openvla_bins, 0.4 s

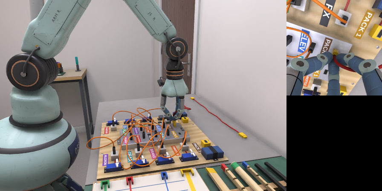R 117 80 709, 4 95 31, 100 -4 -2, 0, tips 0 -12 148, 7 7 147, -3 1 145. Base. Camera 367, -4 -95 -31

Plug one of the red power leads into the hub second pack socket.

129 128 128 130 176 144 22 128 128 128 132 129 131 119 135 130 128 128 128
